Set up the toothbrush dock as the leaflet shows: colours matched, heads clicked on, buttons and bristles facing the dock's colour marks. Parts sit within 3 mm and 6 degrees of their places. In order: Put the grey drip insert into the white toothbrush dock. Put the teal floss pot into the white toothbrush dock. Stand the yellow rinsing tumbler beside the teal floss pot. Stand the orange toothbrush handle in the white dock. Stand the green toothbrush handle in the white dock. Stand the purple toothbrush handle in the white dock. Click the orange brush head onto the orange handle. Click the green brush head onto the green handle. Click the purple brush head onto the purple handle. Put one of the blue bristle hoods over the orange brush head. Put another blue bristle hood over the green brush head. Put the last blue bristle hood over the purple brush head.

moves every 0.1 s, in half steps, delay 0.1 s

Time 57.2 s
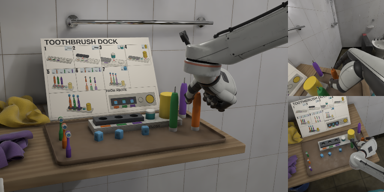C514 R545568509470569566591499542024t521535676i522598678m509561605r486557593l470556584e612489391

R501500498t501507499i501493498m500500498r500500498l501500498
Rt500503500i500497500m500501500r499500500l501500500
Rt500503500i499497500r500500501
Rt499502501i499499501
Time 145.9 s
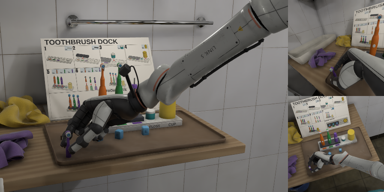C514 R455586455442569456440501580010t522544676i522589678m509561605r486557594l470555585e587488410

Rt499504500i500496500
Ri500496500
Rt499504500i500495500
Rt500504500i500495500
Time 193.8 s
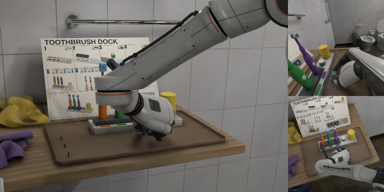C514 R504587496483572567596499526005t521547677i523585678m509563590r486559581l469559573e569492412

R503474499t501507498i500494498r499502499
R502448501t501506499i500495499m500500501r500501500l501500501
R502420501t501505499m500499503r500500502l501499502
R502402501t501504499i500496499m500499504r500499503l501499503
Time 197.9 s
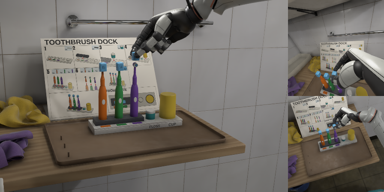C514 R495533515436572474463501593006t522547677i522585678m509562599r486558588l470556580e594487407

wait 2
R501502498
R501506498502498501500
R501510498
R501510498
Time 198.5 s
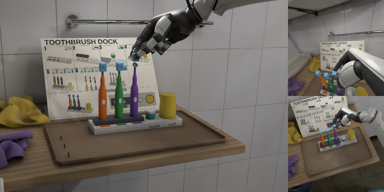C514 R495534515436572474462500593006t522547677i522585678m509562599r486558588l470556580e594487407

R501508498
R501506498
R501506498
R501508498
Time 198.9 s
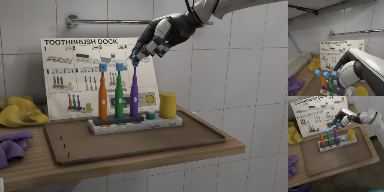C514 R495536515435572473462500593006t522547677i522585678m509562599r486558588l470556580e594487407

R501508498
R503506499
R503506499t499503499
R501508498
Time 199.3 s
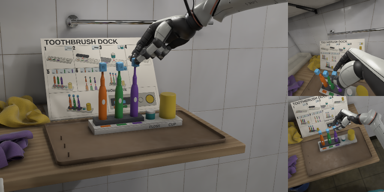C514 R496538515435572473462500593006t522547677i522585678m509562599r486558588l470556580e594487407

R501508498
R501508498
R502506501
hold
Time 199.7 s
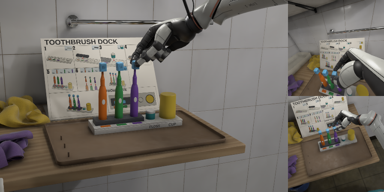C514 R495540515436572473462500593006t521547676i522585678m509562599r486558588l470556580e594487407

hold
hold
R501498498
hold
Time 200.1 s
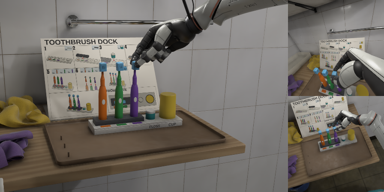C514 R495540515436572473462500593006t521547676i522585678m509562599r486558588l470556580e594487408

hold
hold
R501500498
hold
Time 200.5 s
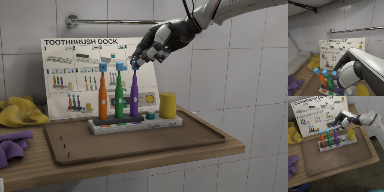C514 R495540515436572473462500593006t521547676i522585678m509562599r486558588l470556580e594487408

hold
hold
hold
hold
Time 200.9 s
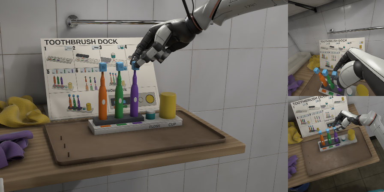C514 R495541515436572473462500593006t521547676i522585678m509562599r486558588l470556580e594487408

R501500498
hold
hold
hold
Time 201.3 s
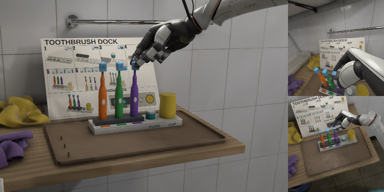C514 R495541515435572473462500593006t521547676i522585678m509562599r486558588l470556580e594487408

Rt501503500
hold
hold
hold
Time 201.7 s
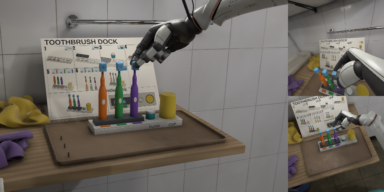C514 R495541515435572473462500593006t522547677i522585678m509562599r486558588l470556580e594487407

hold
Rt500502500i500498500
Rt499500500i500499500
Rt500499500i500501500
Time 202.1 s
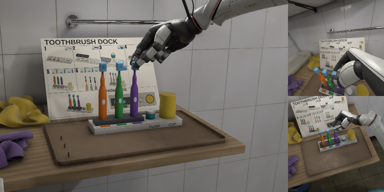C514 R495541515435572473462500593006t521546677i522586679m509562599r486558588l470556580e594487408

Rt500498500i500502500
Rt500498500i499503500
Rt500497500i499504500
Rt500492500i499509500m500500502r500500502l500500502
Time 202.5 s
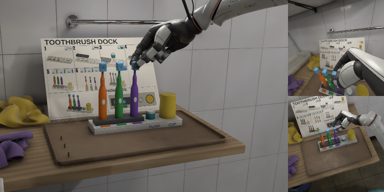C514 R495541515436572473462500593010t521544677i522588678m509562599r486558588l470556580e594487408

Rt500492500i499510500m500500503r500500503
Rm500500503l500500502
Ri500503500m499500503r500500503l500500503
Rm499500503
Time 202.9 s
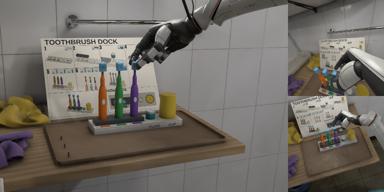C514 R495541515436572473462500593022t521536677i521597678m509562603r486558591l469556582e594487408

Rr500499502
Rr500499502l501500501
hold
Rt500500499
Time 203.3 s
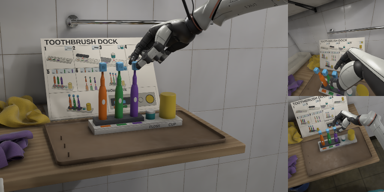C514 R495541515436572473462500593022t521536677i522597678m508562605r486557594l470556584e594487408

Ri500500499
hold
hold
R509488504
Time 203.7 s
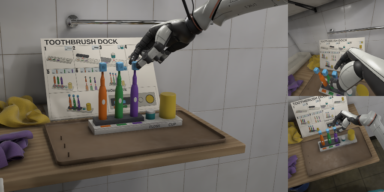C514 R495541515436572473462500593022t521536676i522597678m508562605r486557594l470556585e594487408

R527472511
R543456514i500500501
R551444517m499500500
R548444518
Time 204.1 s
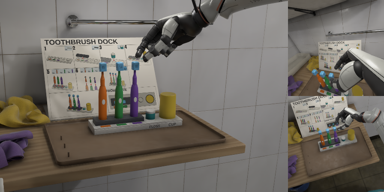C514 R502534517435571474463500593023t521536676i522597678m508562605r486557594l470556585e595487407

R540456515
R528474509i500500499
R512488503m499500500
hold
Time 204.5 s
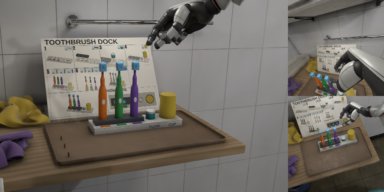C514 R509526520435572474462500593022t521536676i523597678m507562605r486557594l470556585e595487408

Ri501500500
Rm499500500
hold
hold
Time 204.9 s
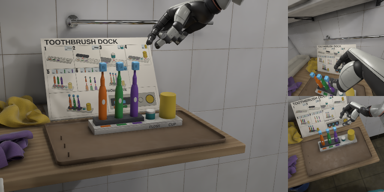C514 R509526520435572473462500593022t521536676i524597678m506562605r486557594l470556585e595487408

Ri501500500m499500500
hold
hold
hold
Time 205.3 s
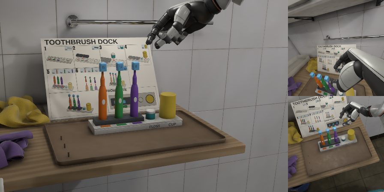C514 R509526520435572473462500593022t521536676i526597678m506562605r486557594l470556585e595487408

hold
hold
Rm499500500
Ri500501500
hold
hold
hold
Ri500500501
hold
Ri500499500m499500500
hold
Ri500499499
hold
hold
Rm499500501
Ri501500500
hold
hold
hold
hold
Rm499500500
done
